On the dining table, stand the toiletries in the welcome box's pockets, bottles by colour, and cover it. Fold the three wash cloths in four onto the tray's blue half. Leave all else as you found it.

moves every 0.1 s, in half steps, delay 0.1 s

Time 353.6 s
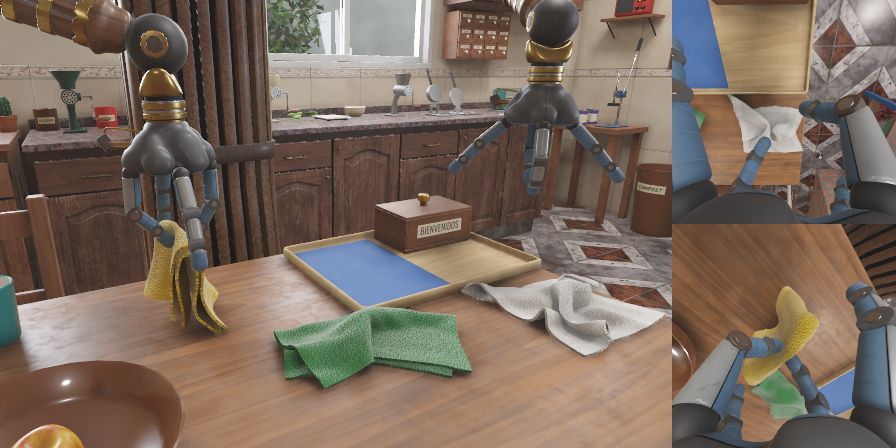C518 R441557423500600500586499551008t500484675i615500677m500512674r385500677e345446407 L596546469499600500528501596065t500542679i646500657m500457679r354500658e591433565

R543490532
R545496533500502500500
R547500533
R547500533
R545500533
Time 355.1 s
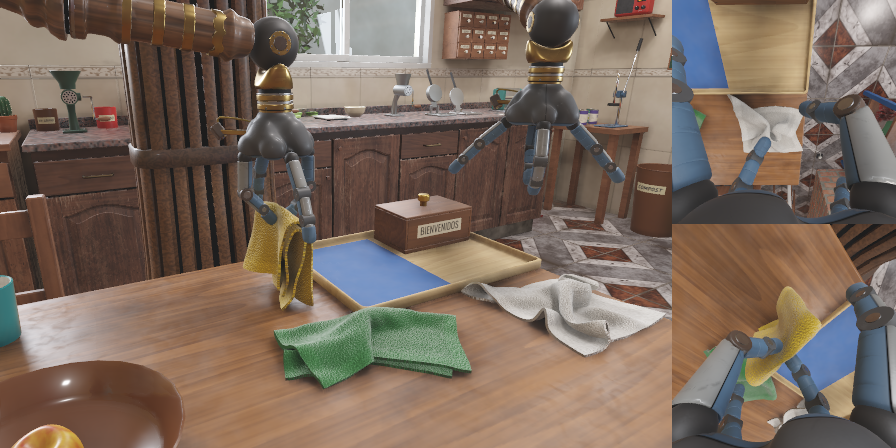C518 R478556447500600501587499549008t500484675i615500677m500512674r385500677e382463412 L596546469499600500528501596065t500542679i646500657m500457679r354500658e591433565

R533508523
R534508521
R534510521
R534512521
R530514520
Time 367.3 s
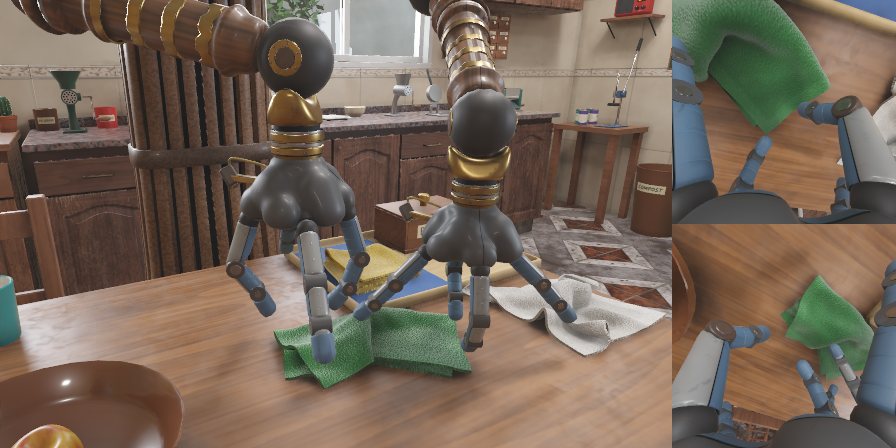C518 R490564380500600500597500523062t500459679i646500657m500541679r354500657e395460410 L546583396500600501503499600061t500540679i645500659m500460678r354500657e545457486

R498498499500490500500 L498510501
L497504503
R499498502500498500500 L499500504
hold
hold
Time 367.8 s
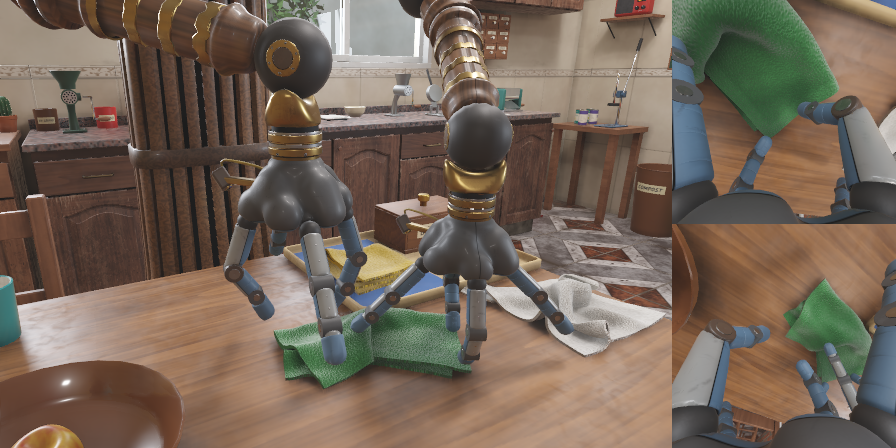C518 R490564380499600500595501531062t500459679i646500657m500541679r354500657e395459409 L546586396500600500503500600061t500540679i645500659m500460678r354500657e542458484

hold
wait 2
L497494503
R499496504
hold
R499498502
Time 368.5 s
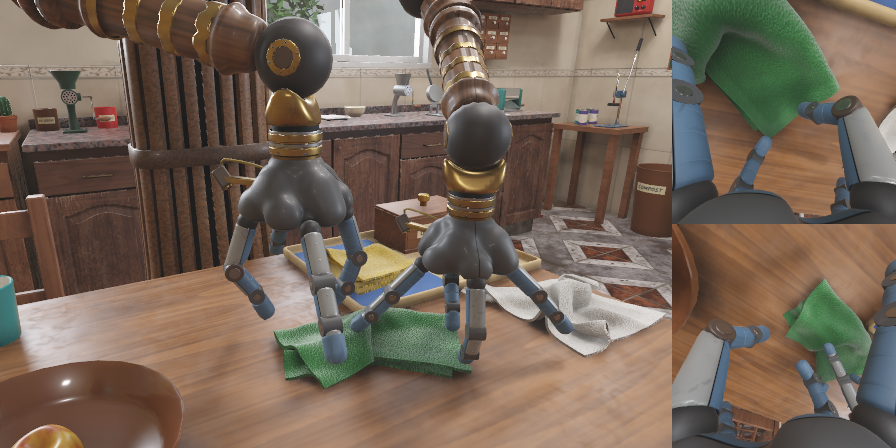C518 R490564380499600500595500531062t500459679i646500657m500541679r354500657e395458409 L545586396500600500503500600061t500540679i645500659m500460678r354500657e542458484

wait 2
R503502503501502498500
R508508502501504496500 L499498504
R514514502502508494500
R520520501501510490500 L499500504
R526526503501514488500 L499500504501502498500
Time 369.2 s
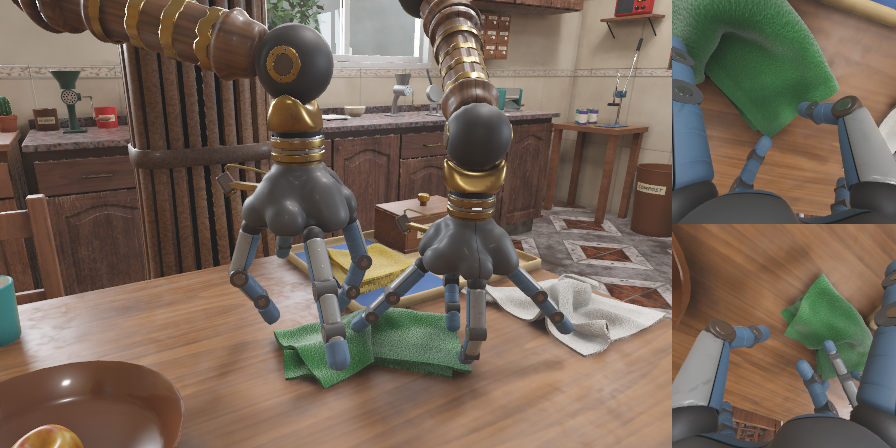C518 R492566380502600501596498527062t500459679i646500657m500541679r354500657e397460410 L545586396500600500503500600061t500540679i645500659m500460678r354500657e542458484

R529530501501516488500 L499500504
R529530500502516486500 L499500504
R531532502502516486500 L499502504500502500500
R529532501502516486500 L501502504
R526532503501514488500 L501500504
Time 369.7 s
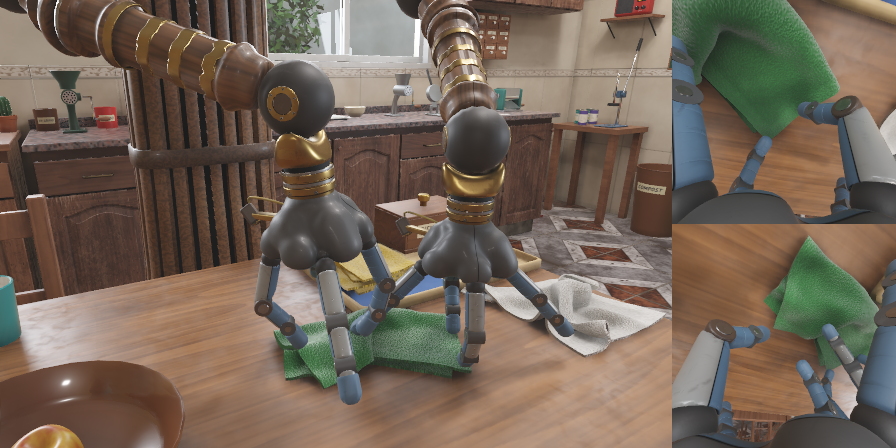C518 R502576379515599502598485511062t500459679i646500657m500541679r354500657e402465416 L546587396501600501505499600061t500540679i645500659m500460678r354500657e540459483

R518528503500508492500 L498500506499502498500
R510522503 L498500506
R505522503 L499500504
R505522503 L499500504
R503518503 L499500504
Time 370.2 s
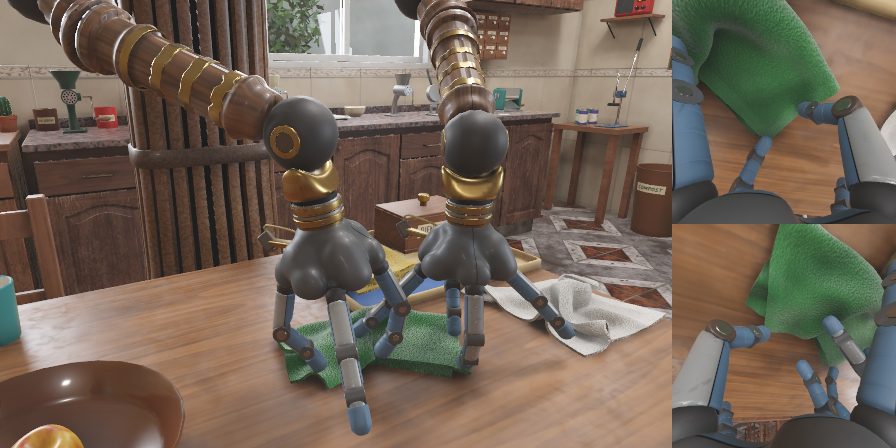C518 R506583380520598502598480506062t500459679i646500657m500541679r354500657e407467419 L546588396502600500506500600061t500540679i645500659m500460678r354500657e540459483

R503514503 L499500504500502500500
R501510502
R499506502 L499498504
L499498504
hold
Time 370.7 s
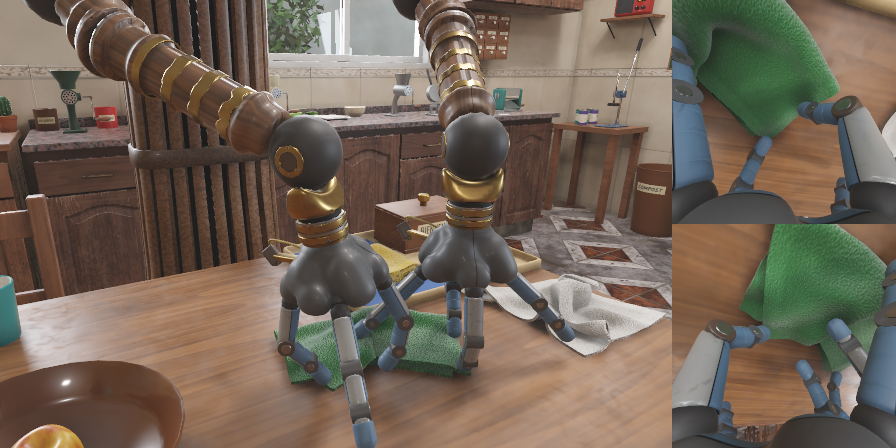C518 R507587380520598502598480506062t500459679i646500657m500541679r354500657e411467421 L546589396502600500507500600061t500540679i645500659m500460678r354500657e539459483

R498498501
Lt500501500
hold
R499500504 L497500503
L497502503
hold
R498498501 L499498504
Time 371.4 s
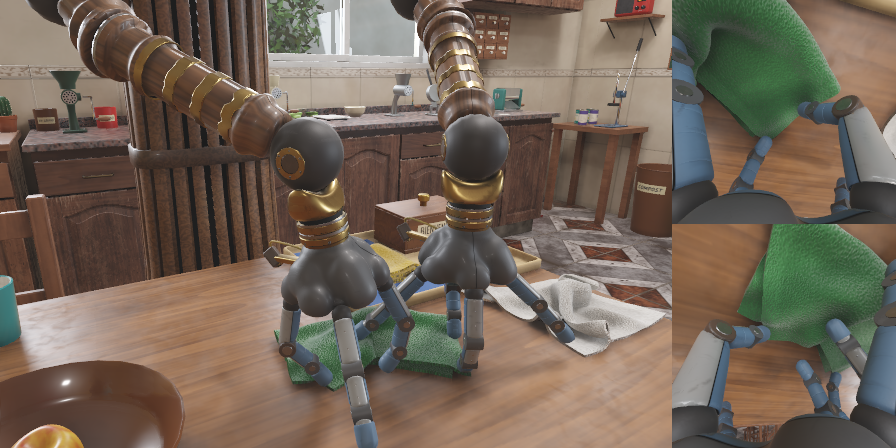C518 R507588380520598502598480506062t500460679i646500657m500541679r354500657e412468421 L546590396502600500507500600061t500540679i645500659m500460678r354500657e538459482

R498500501 Lm500500501
Rt500499500
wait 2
Lm499499500
R498498501498502499500t500498501 L498500506499500498500
R494498500 L498500506499498498500
R487500501 L497500505t500501501
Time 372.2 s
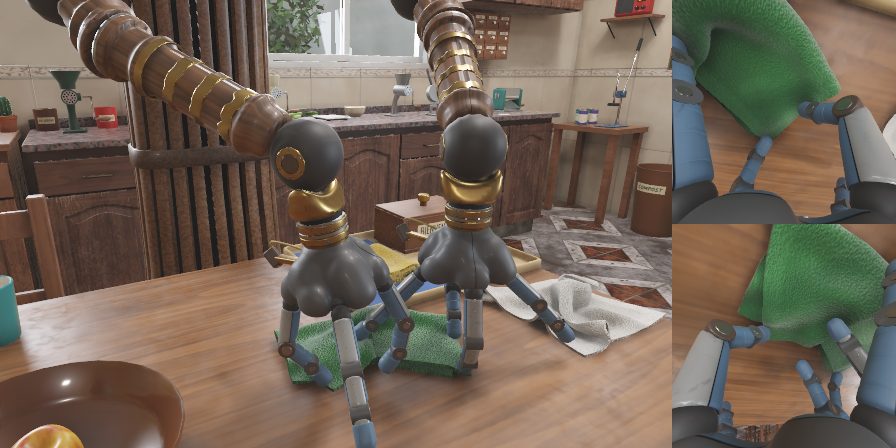C518 R507588380520598501598480506062t500460678i646500657m500541679r354500657e412468421 L546590396503600500507500600060t500540678i645500659m500460679r354500657e538459482

R483502502499498502500 L497500505498496499500i502500498
R479502501t500498501 L497500505498494499500i503500497
R475502500499498502500 L497500505500494500500
R473502499 L495500505500496500500i502500498
R473504501499498502500 L495502503500494500500
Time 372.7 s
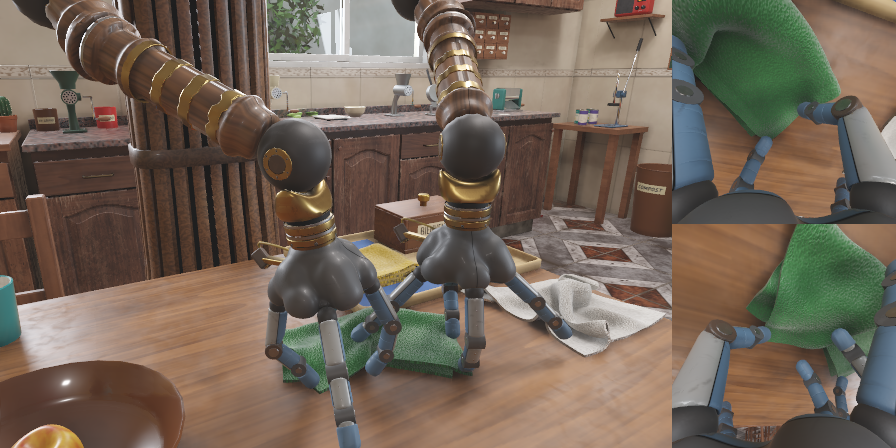C518 R502588379518598501598482507060t500461678i646500657m500541679r354500657e408469421 L546589396503600500502500600060t500540679i645500659m500459679r354500657e539459483

R473504501501498502500t500496502 L495502503498494499500
R473504501501498502500t500495502 L495500505498494499500m500500501
R473504501499498504500t500494502 L495502505500494500500i503500497
R473504501t500493502 L495502505500494500500t500502501
R473506501501498502500 L495502505498494499500m501500500
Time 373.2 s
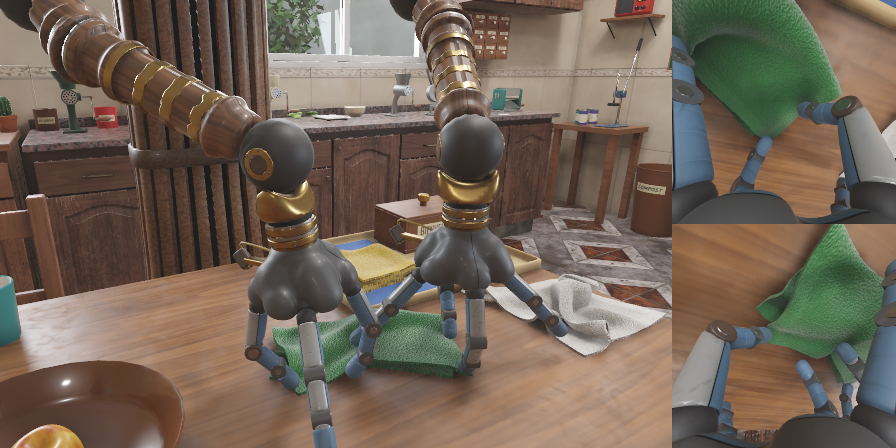C518 R496588378515599500598485509060t500462678i646500657m500541679r354500657e403470420 L545590396503600500497500600060t500540679i645500659m499460679r354500657e538460483

R473506501501498502500t500492503 L495502505498494499500
R473504501499498502500 L495502505499494502500
R473504501499498502500t500491503 L495502503499494502500
R473506499t500491503 L495502503
R479504501t500491503 L495502505498496499500t500502500m500499500
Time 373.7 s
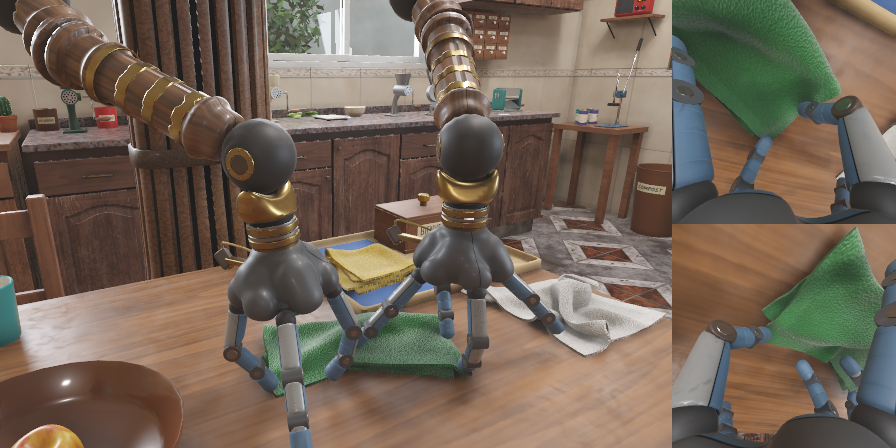C518 R489589378513599500599487510060t500461678i646500657m500541679r354500657e397471420 L545589396502600500492500600060t500540679i645500659m500460679r354500657e538460483

R483504502501500502500t500490503
R487504503 L497502503500498500500
R493504502500498500500 L497502503
Lm500499500
Rt500492503
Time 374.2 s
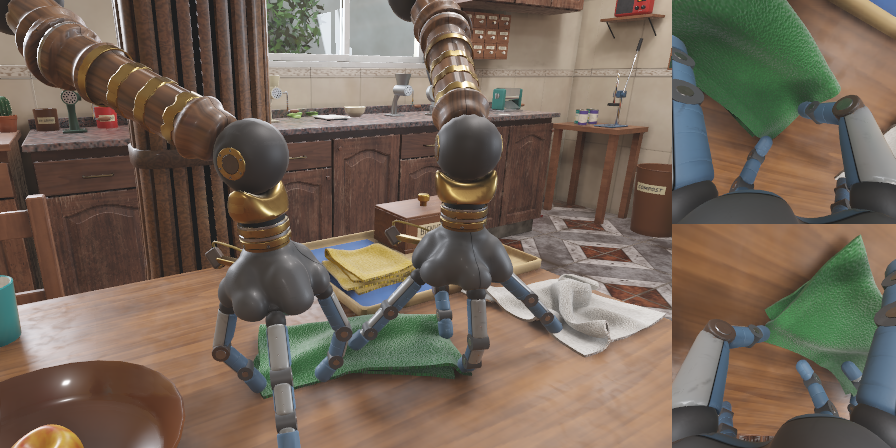C518 R487589377512599501599488511062t500459679i646500657m500541679r354500657e395471420 L544590396503600501490500600061t500541678i645500659m500460679r354500657e537460482

hold
Rt500496501m500499499
R495502503t500498501m500499500
R495500503 Lt500502501
R498496501 Lm500498500
R499490502t500501501m500498500
R499486502500496500500t500502499i499500501m500497499r501500501 Lm500498501
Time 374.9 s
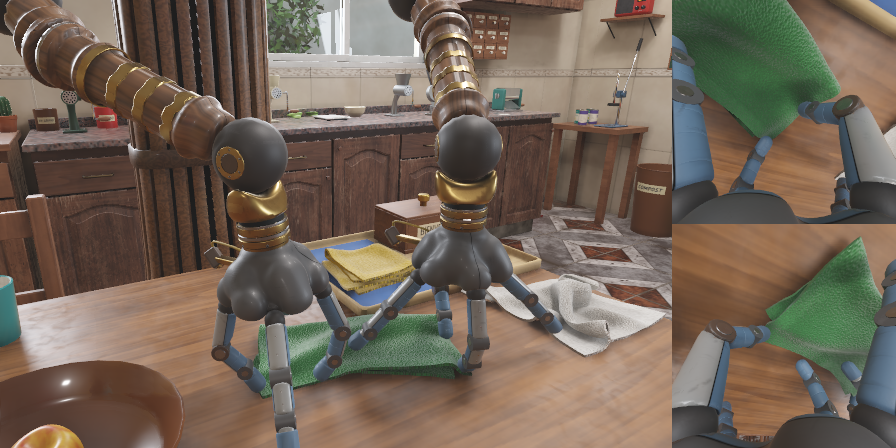C518 R486588377512599501599488511061t500459679i646500657m500540679r354500657e395471420 L544590396503600501490500600061t500541679i645500659m500460678r354500657e538460482

R501488502499490504500t500508497i495500504m500491497r504500504 Lt500498500i501500499m500503500r501500501
R505492503498482506500t500503499i500500501m500499500r500500501 Lt500494498i498500501m500509497r505500505
R505494505500478508500t500506498i498500502m500494498r503500502 Lt500490496i494500505m500515494r507500506
R505496505499476510500t500499502i502500498m500502502r498500498 Lt500493497i492500507m500510496r508500506
R505498503499476512500t500501500i500500501m500497499r499500499 Lt500498500i493500505m500502500r508500506
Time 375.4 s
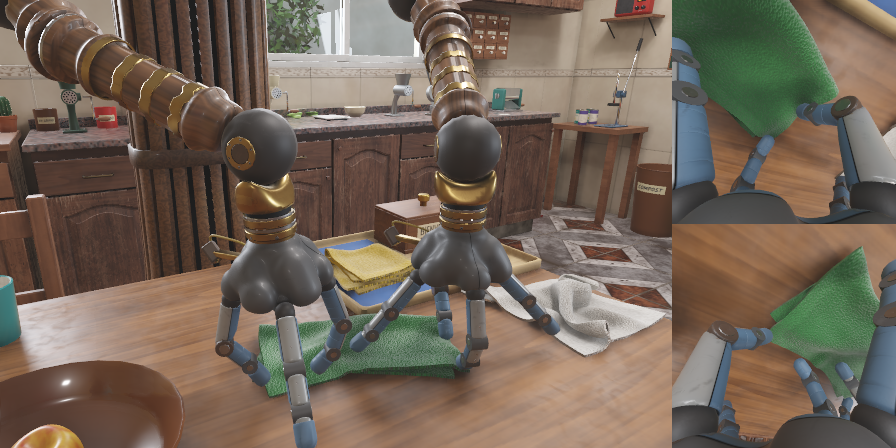C518 R487586378507600502597493525049t500465677i644500659m500534677r358500661e399468418 L544590396502600501490500600044t500534676i638500665m500470675r359500662e537460482

R503502505497480510500t500498502i502500499m500503502r497500497 Lt500502502m500496503r508500506
R502506507498484506500t500499500r495500496 Lt500503502i499500501m500495503r508500505
R500508506 Li499500501m500496502r507500504
R499508504 Lt500502502i500500499r502500501
R497508503500500500500i502500498 Lt500503502i505500496m500497502r496500498
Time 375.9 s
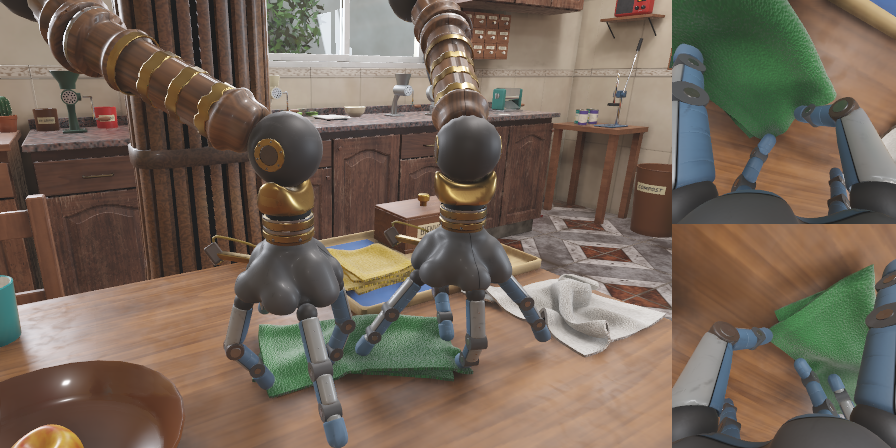C518 R488588379500600501592499539053t500464679i645500659m500536679r357500660e405467418 L544590396502600500490500600046t500533677i634500668m500468677r370500670e538460483

R499504504 Lr493500496
Li505500496r493500495
Lt500502501i503500498r494500496
Li503500498r495500496
Li503500497r496500497
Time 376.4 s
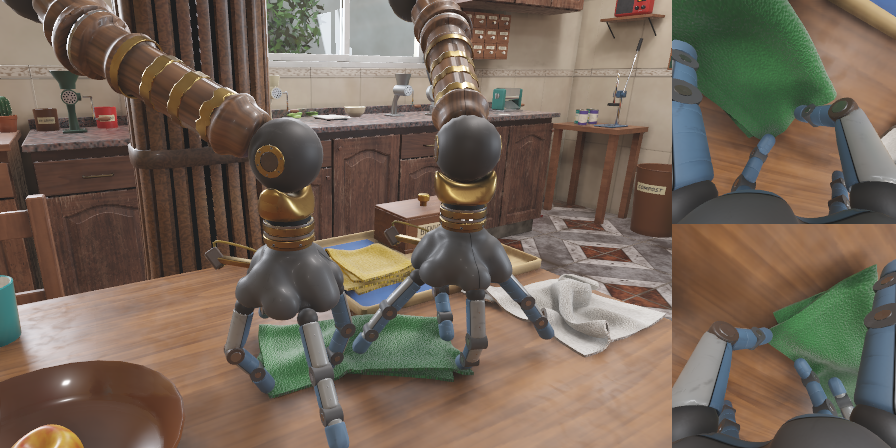C518 R488589379500600502592499539053t500464679i644500659m500536679r355500659e406467418 L544590396502600500490500600047t500534677i638500664m500466678r363500665e538460483

Lr498500498
R501500502 L498502506i504500497r495500496
R503502503 Li505500496m500498501
R501502504 Lt500503502m500497501
R501502504 Li505500496r495500495
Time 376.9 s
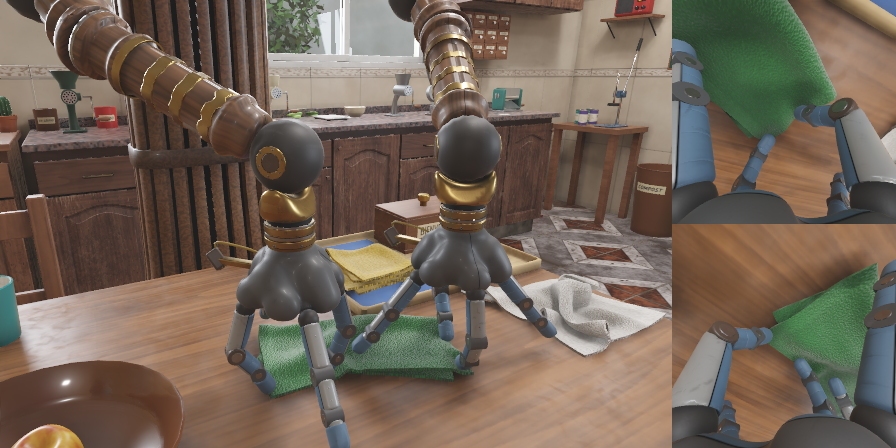C518 R488589379500600502592499539053t500464679i644500659m500536679r355500659e406467419 L544590396502600500490500600047t500533677i640500663m500466678r359500662e538460483

R499502502501500498500 L498504506t500504502i504500496
R499502502m500502500 Lm500496501
Rt500499501 L499502504t500505502i504500497m500496502r497500497
Rm499502500 Lt500506502i505500496m500496502r497500497
L498504506i504500496m500496502r497500497
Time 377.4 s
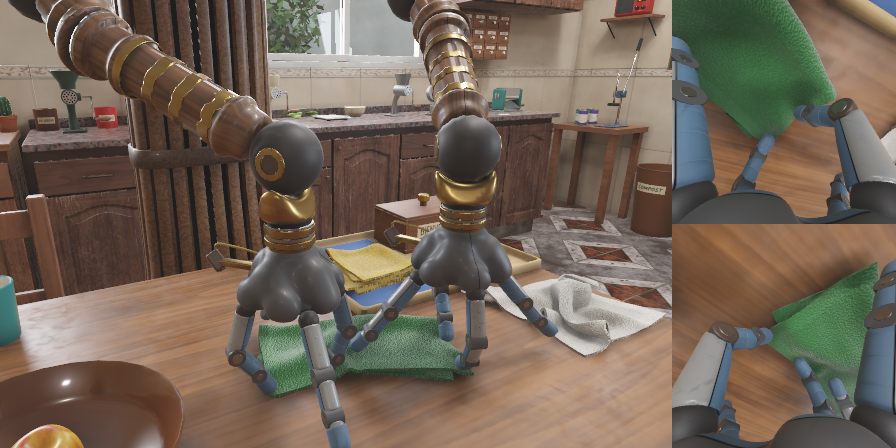C518 R488590379501600502592499539053t500464678i644500659m500536678r355500659e407467419 L544590396502600500490500599048t500533678i643500661m500465678r359500662e537460482

Rm499502501 Lt500506503i501500499m500496502r497500497
Lt500506503m500495502r497500497
L498504506i503500497r497500497
Rm500502501 Lt500507502i503500497r497500497
Lt500507502
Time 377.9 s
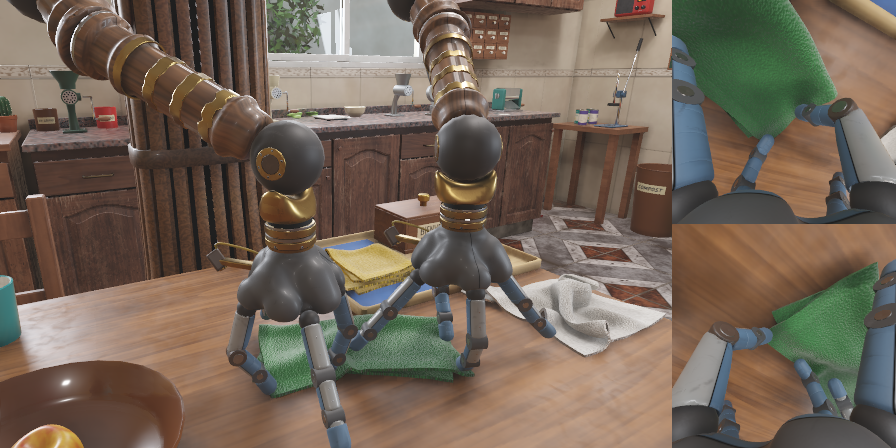C518 R488590379501600502592499539053t500464679i644500659m500537679r355500659e407467419 L544590396502600500490500600051t500535679i644500659m500464679r362500664e537460482

Rt500501501i502500498m500499501r499500499 Lt500503501i502500498m500499500r492500493
Rt500502499i501500499m500497499 Lt500497499i501500499m500505498r492500493
Rt500506498i498500501m500492497r502500502 Lt500493498i497500502m500510497r497500497
Rt500508497i494500505m500489496r507500506 L498502506t500493498i493500506m500510497r504500503
Ri492500507r510500508 L499502504498500499500i492500507r507500505
R498502501i493500505r510500508 Lt500496499i494500505m500504498r505500504
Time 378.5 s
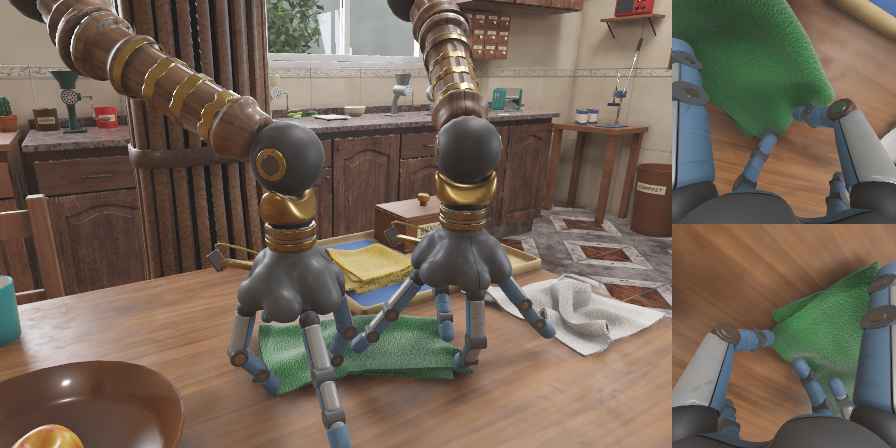C518 R489590379501600502592499539042t500469677i639500664m500530677r358500661e407467419 L544590396502600501490500599039t500530677i638500664m500472676r363500665e537460482

Rt500502500i494500504m500496499r508500506 Li495500504m500503499r503500502
R499500504t500502500i495500503 L499502504i496500503
Ri493500504r504500502 Lm500502500
R499502502i493500504m500499500 Lt500500501i497500502m500501500r499500499
Rt500499501i494500503m500502501r500500499 L499502504t500501501i498500501m500499501r497500498
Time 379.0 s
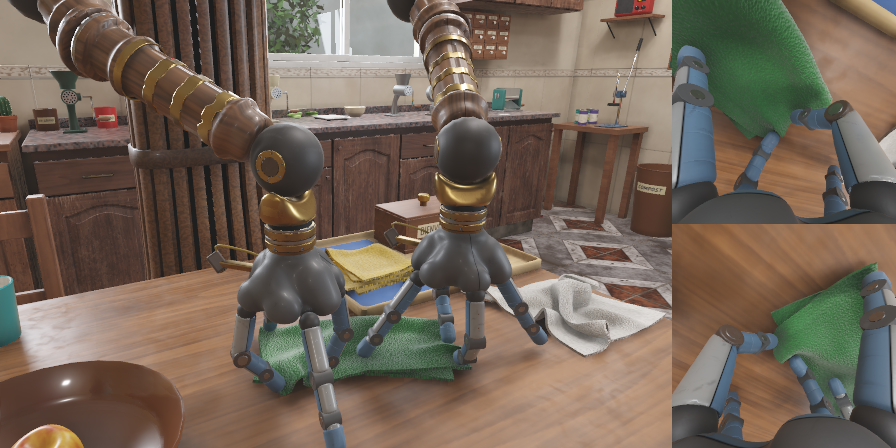C518 R488590379501600502592499539030t500474676i628500671m500524675r371500671e407467419 L544590396502600500490500599030t500526675i631500669m500476675r373500673e537460482

Rt500497502m500503502r502500501 Lt500502502i500500499m500497502r495500496
R498502501t500498502i501500499m500502502 Lt500501501i503500498m500498501r492500495
Rt500501500i499500500m500497499r505500503 Lt500499500i497500501m500502499r494500496
Rt500502500i496500502m500496499r505500503 L499504504t500498500i493500504m500503499r496500497
Ri493500503r505500503 Li495500503r499500499
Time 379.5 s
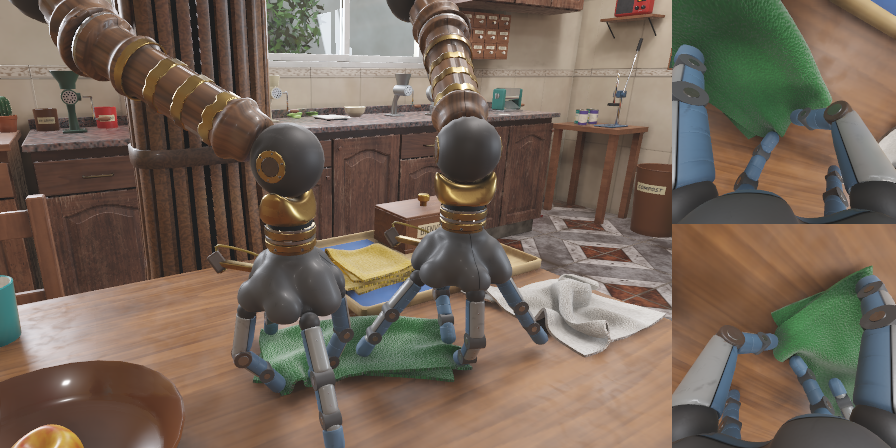C518 R488590379501600502592499539031t500475676i625500672m500525676r373500672e407467419 L544590396502600500490500599030t500526676i632500669m500476676r371500671e537460482

Ri493500504m500497499r505500503 Li492500504
Rt500501500i494500503m500497499r504500502 L499502504t500499501i492500504m500502500
Lr497500498
Ri496500502r502500501 Li492500504m500502500
Ri496500502r502500501 Lt500499500i491500504m500502499
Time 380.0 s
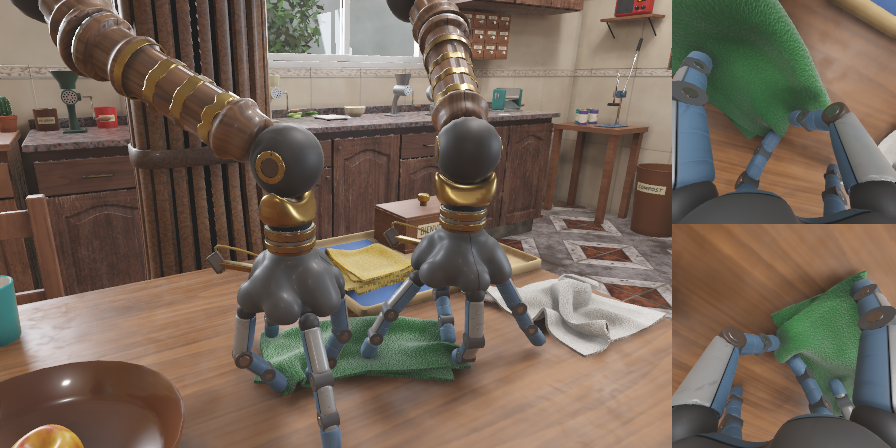C518 R488591379501600502592499539024t500478675i620500675m500521675r380500676e407467419 L544590396502600500490500599024t500523676i625500672m500479675r375500673e537460482

R499502502t500500501m500498500r502500501
Lt500499500i492500504m500502500
Rt500501500 L501504504
Rt500501500m500497499r501500500
Lt500499501m500502500
Rr501500500
Rr502500500 Lt500499500
Lt500499500m500502499
Rm500498499 Lt500499500
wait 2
Rt500503499i498500501m500494497r498500500 Lt500497499i495500503m500505498r496500497
Rt500505498i497500501m500491496r499500500 Lt500495498i494500503m500508496
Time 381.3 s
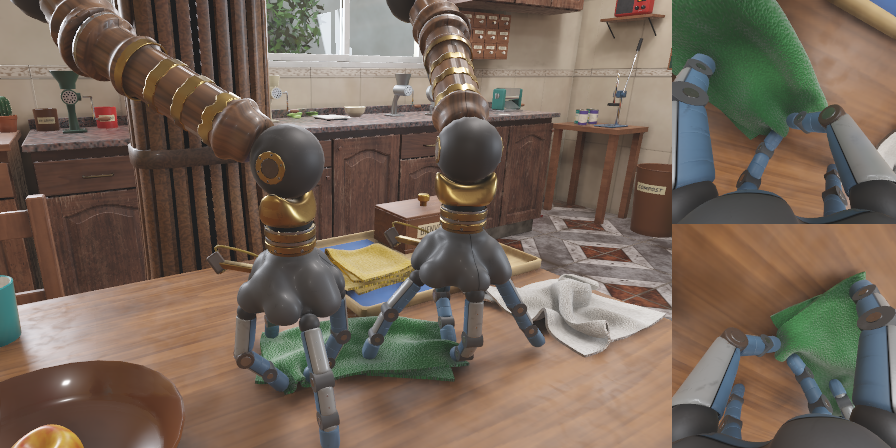C518 R488591379501600502592499539020t500480675i619500675m500519675r385500677e408467419 L544590396501600500490500600015t500519675i622500674m500483674r375500673e537460483

L501502504
R499502504t500504499 Lt500496499
R499502504i496500502m500497499 Lm500504498r495500497
Rt500502500m500497499 L501502504
Rt500502500 Lt500497499i494500503m500504499
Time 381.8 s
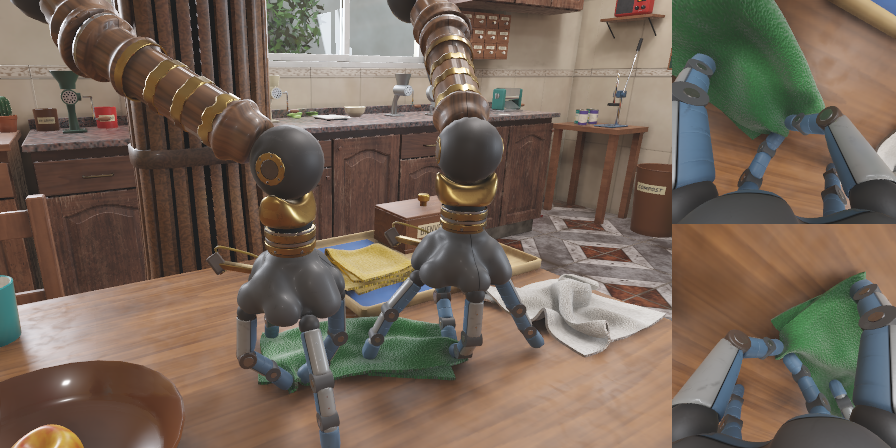C518 R488591379501600502592499539006t500486673i619500675m500511671r383500676e408467419 L544590396501600500490500600006t500515674i622500674m500489672r376500674e537460483

R499502502m500497499 Lm500505498
Rt500502500m500496499 L501504504t500496498
Rt500503499 Lm500505498
R499504502 L501502504
Rt500504499m500495498
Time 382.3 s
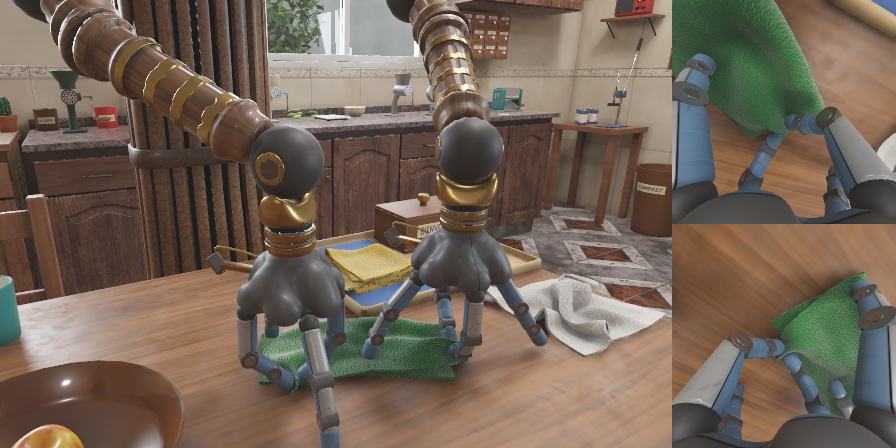C518 R488591379501600503592498539003t500487674i619500675m500510673r384500677e408467419 L544590396501600500490500600005t500515675i622500674m500490673r371500671e537460483

hold
Lt500495498
Rt500504498m500494497 Lm500505497
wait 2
R499498504 L501500504m500506497
R499492504 L501494504
R499486504 L501486504
R497476503m500494497 L499480504
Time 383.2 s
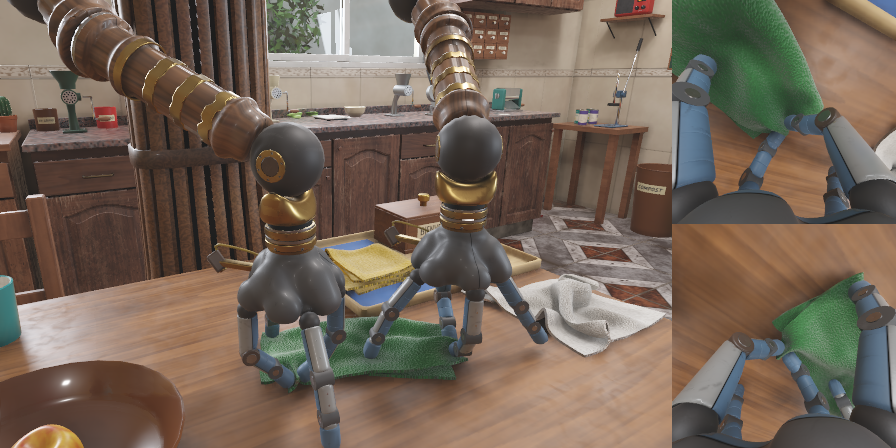C518 R488590379501600502592498539003t500487675i617500676m500510673r384500677e407467419 L544590396501600500490500599004t500514675i620500675m500490673r371500671e538460483

R497466503 L497472505
R497462503t500505498 L496466507t500495497
R497460505 L496464507
R495460505m500493496 L495466505
R495460505t500505497 L495466503
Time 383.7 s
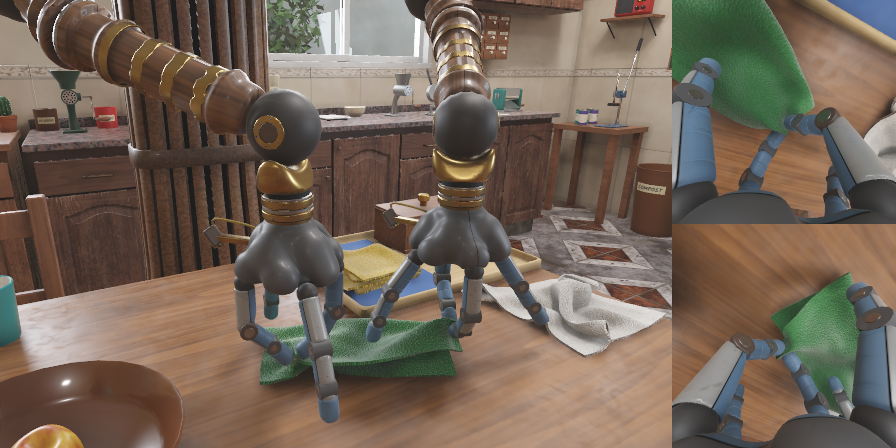C518 R488579380501600501592498539003t500488675i616500677m500510674r384500677e398466416 L543581397503600500490501599004t500514675i616500677m500490673r371500671e547459489

R495460505 L495466505
R495460505e492486485 L495466505e515486500
R494460507e492484485 L493466504e515484498
R492458506500498500500 L490464506500498500500
R490458508 L488462505
